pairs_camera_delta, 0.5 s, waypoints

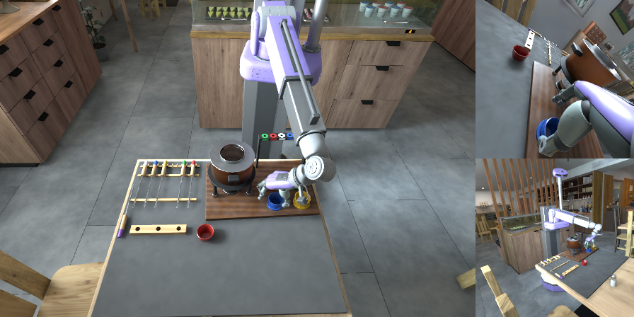R 118 140 908, -2 69 73, -90 -33 29, 70, tips 15 5 122, 24 90 123, 6 90 123, -8 32 79, -18 32 70. Base. Camera 841, 3 -69 -72

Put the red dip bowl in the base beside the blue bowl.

position x=-136 y=+53 z=-61 rotation rx=-0.4 ry=+2.1 rz=+2.5 grip=+1 thumb thumb_x=+0 thumb_y=+0 thumb_z=+0 index index_x=+0 index_y=+0 index_z=+0 middle middle_x=+0 middle_y=+0 middle_z=+0 ring ring_x=+0 ring_y=+0 ring_z=+0 little little_x=+0 little_y=+0 little_z=+0 | base forward=+0 left=+0 turn_left=+0.0
